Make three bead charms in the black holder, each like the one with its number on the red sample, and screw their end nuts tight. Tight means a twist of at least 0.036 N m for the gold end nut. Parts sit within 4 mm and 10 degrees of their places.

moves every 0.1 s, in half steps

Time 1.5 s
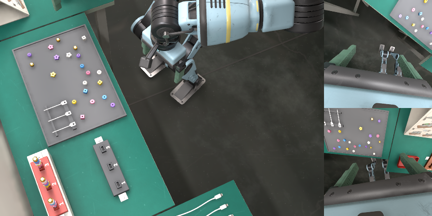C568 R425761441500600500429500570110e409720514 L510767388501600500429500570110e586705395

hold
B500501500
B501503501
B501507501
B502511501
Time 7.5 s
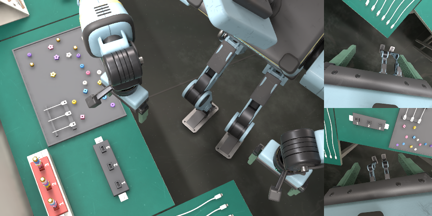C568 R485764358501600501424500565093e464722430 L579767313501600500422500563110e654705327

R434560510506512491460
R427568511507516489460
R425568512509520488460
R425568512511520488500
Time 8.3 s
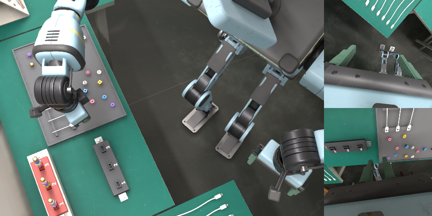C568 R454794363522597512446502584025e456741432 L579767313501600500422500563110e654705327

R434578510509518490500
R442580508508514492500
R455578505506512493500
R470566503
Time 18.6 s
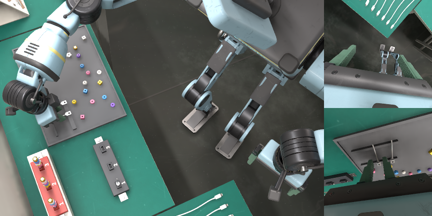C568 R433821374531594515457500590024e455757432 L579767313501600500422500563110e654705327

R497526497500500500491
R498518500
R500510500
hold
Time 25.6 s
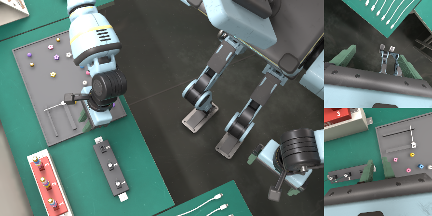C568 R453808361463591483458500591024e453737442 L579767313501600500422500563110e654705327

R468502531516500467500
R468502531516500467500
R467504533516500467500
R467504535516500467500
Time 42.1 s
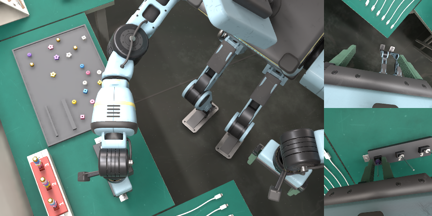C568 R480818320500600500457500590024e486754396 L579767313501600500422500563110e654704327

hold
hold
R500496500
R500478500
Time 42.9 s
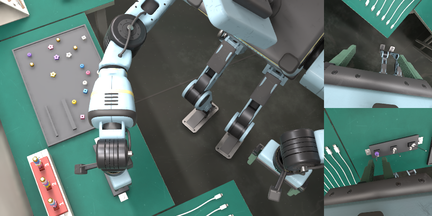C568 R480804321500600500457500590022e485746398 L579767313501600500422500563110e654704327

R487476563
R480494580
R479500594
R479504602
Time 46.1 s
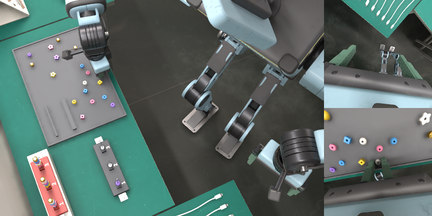C568 R460826414500600500457500590016e450749487 L579767313501600500422500563110e654705327

hold
R500500500500500500497
hold
R500500500500500500497
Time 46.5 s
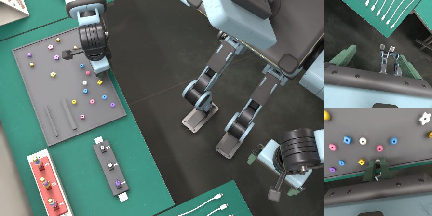C568 R460826414500600500457500590014e450749487 L579767313501600500422500563110e654705327

hold
R500496500
R500476500
R502456492
R507448463e496468466
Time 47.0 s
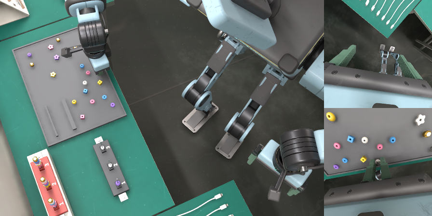C568 R460822414500600500457500590014e450748487 L579767313501600500422500563110e654705327

R513448429
R519456408
R522466402
R522470400
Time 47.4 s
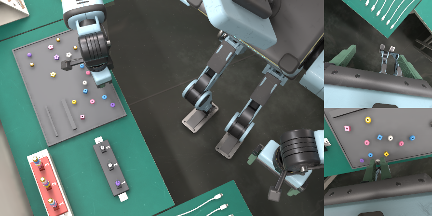C568 R464811395500600500457500590014e449740468 L579767313501600500422501563110e654705327

R521470398e513472398
R521468398
R521468398
R521472398
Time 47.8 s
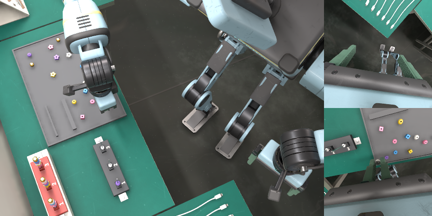C568 R468805375500600501457500590014e452736446 L579767313501600500422501563110e654705327

R521478398
R523486397
R521494396e551502401
R521500396
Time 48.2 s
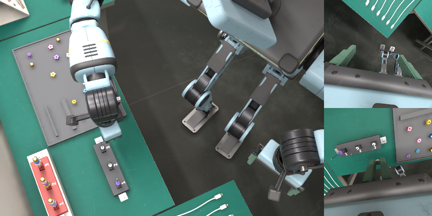C568 R473800349500600501457499590014e462736424 L579767313501600500422501563110e654705327

R520504396
R520506402
R516504411
R512502425
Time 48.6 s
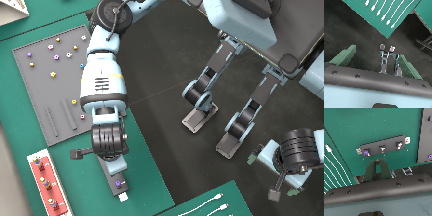C568 R477801330501600501457500590014e478741404 L579767313501600500422501563110e654705327

R510504443
R506502467
hold
R496500499
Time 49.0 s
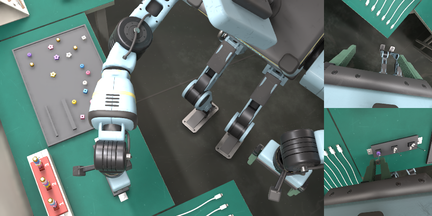C568 R479801320500600500457500590014e488745396 L579767313501600500422500563110e654705327

hold
hold
hold
R504506501
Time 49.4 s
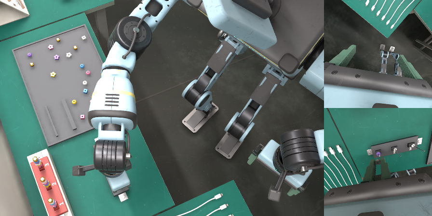C568 R479802320500600500457500590014e488745396 L579767313501600500422500563110e654705327

R507514504
R503514503
R500512502
R500510500
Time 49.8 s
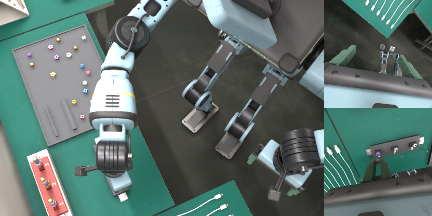C568 R480805320500600500457500590014e487746397 L579767313501600500422500563110e654705327

R500510500
hold
hold
hold
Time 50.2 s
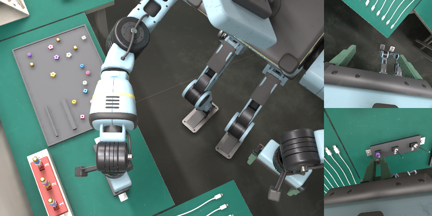C568 R480806320500600500457500590014e487747397 L579767313501600500422500563110e654705327

R500520500
R500540500
R500544500
R500538500
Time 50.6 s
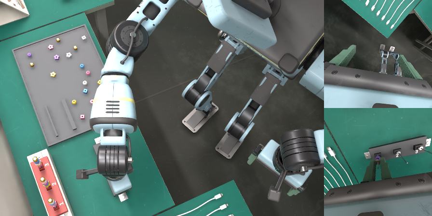C568 R480813320500600500457500590014e486750396 L579767313501600500422500563110e654705327

R500524500
R500512500500500500508
hold
hold
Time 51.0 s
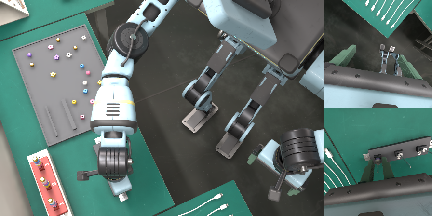C568 R480816320500600500457500590022e486752396 L579767313501600500422500563110e654705327

hold
R500496500
R500478500
R500456502500500500504
R496434509
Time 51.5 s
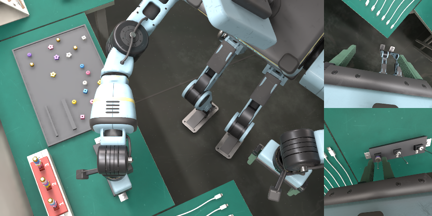C568 R480811320500600500457500590026e486750397 L579767313501600500422500563110e654705327

R488426522
R473452549
R461486575e422462574
R451502589
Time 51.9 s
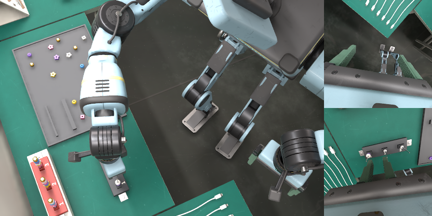C568 R475801330500600500456500590026e475740407 L579767313500600500422500563110e654705327

R450504593
R450504593500498500500
R450506593
R450508593
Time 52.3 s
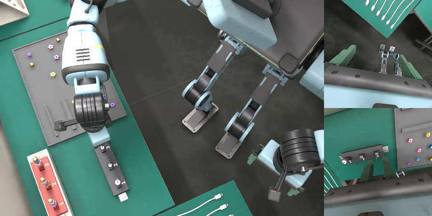C568 R464801351499600499456500590026e459737427 L579767313500600500422500563110e654705327

R451512591
R451514591502498499500e466502586
R451516591e473502586
R451516591e477508585
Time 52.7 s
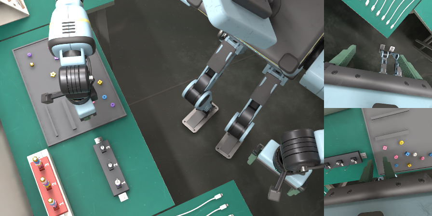C568 R454804369500600500455500589026e451738447 L579767313500600500422500563110e654705327

R451516591500498500500e482510590
R451516591
R451516591
R451518591502498500500
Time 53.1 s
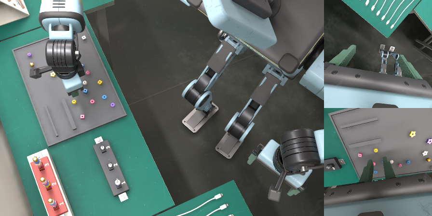C568 R442808392500600499454501589026e448741467 L579767313500600500422500563110e654705327

R451518589
R453516589
R451516591e512514577
R451518591
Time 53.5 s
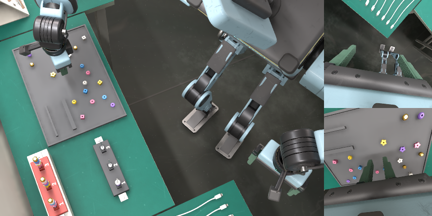C568 R433811409500600500453500588026e450746486 L579767313500600500422500563110e654705327

R451518591502498500500
R454522587
R458526580
R466526562
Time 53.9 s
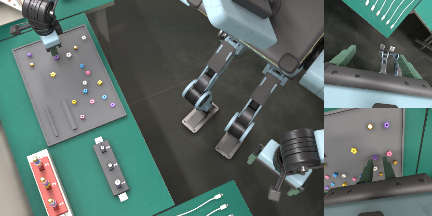C568 R422817431500600500452500588026e454751500 L579767313500600500422500563110e654705327

R478524540
R489516520
R496506507
hold
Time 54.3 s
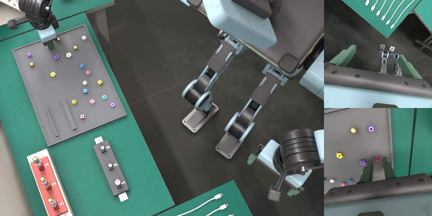C568 R419820436500600500452500588026e455753503 L579767313501600500422500563110e654705327

hold
R500510498
R500520498
R500522500
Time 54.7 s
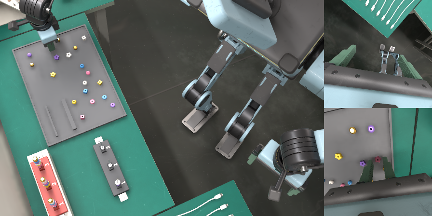C568 R419822436500600500452500588026e455753502 L579767313501600500422500563110e654705327

R500518500500500500497
R500514500500500500497
R500508500
hold
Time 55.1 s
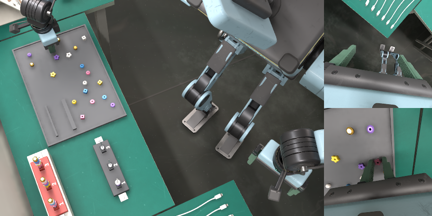C568 R419826436500600500452500588023e455754502 L579767313501600500422500563110e654705327

hold
R500500500500500500497
hold
R498500500500500500497
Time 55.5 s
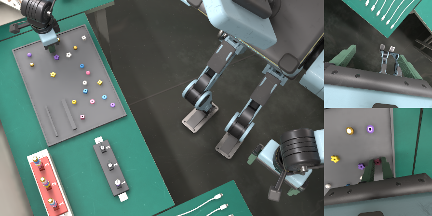C568 R419826436500600500452500588020e455754502 L579767313501600500422500563110e654705327

hold
R500500500500500500497
hold
R500496500
R500478498
